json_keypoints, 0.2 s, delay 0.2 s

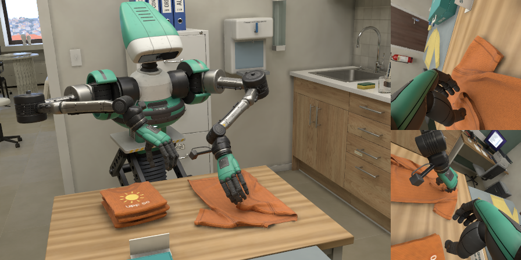R 472 -171 182, 0 0 -100, 72 70 0, 46, tips 15 16 124, 21 77 125, 4 78 125, -13 78 122, -28 80 109. L 583 40 52, 28 35 -89, -77 63 1, 37, tips 15 -21 125, 21 -72 125, 4 -73 125, -13 -73 121, -28 -75 109. Base. Camera 1564 -676 641, -83 48 -28, 51 86 -4
{"right": {"points": [472.4, -171.6, 301.6, 448.7, -194.2, 181.6, 496.2, -148.2, 181.7], "thumb": [15.0, 16.4, 124.1], "index": [21.2, 77.2, 125.0], "middle": [4.2, 77.9, 125.4], "ring": [-12.5, 78.0, 121.6], "little": [-27.8, 80.0, 108.9]}, "left": {"points": [548.9, -2.6, 159.0, 560.7, 57.4, 52.0, 604.4, 21.7, 51.7], "thumb": [15.0, -20.9, 124.5], "index": [21.3, -72.2, 125.0], "middle": [3.9, -72.7, 125.1], "ring": [-12.7, -73.1, 121.3], "little": [-27.8, -74.6, 108.9]}, "base": [0.0, 0.0, 0.000]}

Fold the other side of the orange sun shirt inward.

{"right": {"points": [472.3, -171.4, 301.7, 448.5, -194.1, 181.6, 496.2, -148.0, 181.8], "thumb": [15.1, 16.1, 124.1], "index": [21.1, 77.2, 125.0], "middle": [4.2, 78.0, 125.3], "ring": [-12.5, 78.1, 121.6], "little": [-27.7, 80.2, 108.9]}, "left": {"points": [546.2, 15.4, 197.6, 545.5, 58.3, 82.1, 587.2, 20.1, 81.5], "thumb": [14.9, -21.0, 124.5], "index": [21.2, -72.1, 125.0], "middle": [4.0, -73.0, 125.6], "ring": [-12.6, -73.1, 121.3], "little": [-27.7, -74.7, 108.9]}}
